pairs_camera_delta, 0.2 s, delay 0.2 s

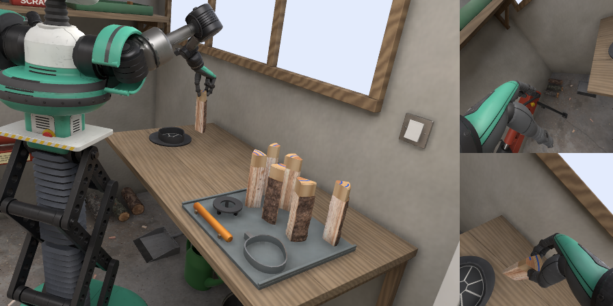R -120 -270 1669, -9 92 39, 72 -20 66, 26, tips 15 25 124, 24 65 126, 6 67 126, -10 43 56, -22 42 51. L -731 -357 1580, -10 92 38, -14 36 -92, 96, tips 15 12 123, 21 -106 124, 4 -106 125, -13 -107 122, -28 -104 102. Base. Camera 643, 11 -92 -38

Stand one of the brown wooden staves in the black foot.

R: position x=+1 y=+0 z=-3 rotation rx=+0.1 ry=+0.0 rz=+0.0 grip=-15 thumb thumb_x=+2 thumb_y=+19 thumb_z=-6 index index_x=-2 index_y=-9 index_z=-2 middle middle_x=+0 middle_y=-10 middle_z=-3 ring ring_x=+0 ring_y=+0 ring_z=+0 little little_x=+1 little_y=-1 little_z=+1 | L: position x=+1 y=+0 z=-3 rotation rx=+0.1 ry=+0.0 rz=+0.1 | base forward=+35 left=+45 turn_left=+1.2
